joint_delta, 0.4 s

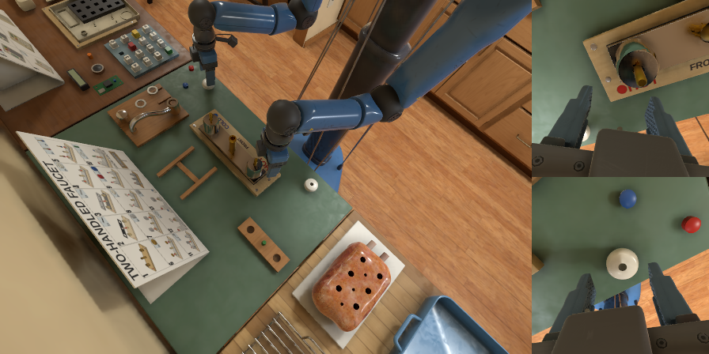R joints 23 -4 107 0 -104 -2, 383 -344 943, 0 1 -100, -36 -93 0, 62. L joints -22 12 95 0 -108 -8, 476 52 985, 0 0 -100, -51 -86 1, 63. Torso joints 830. Base. Camera 806 243 1702, -37 -21 -91, -71 69 13

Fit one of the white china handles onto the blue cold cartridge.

R501500489497512498500 L587364629497506415500 B500500500
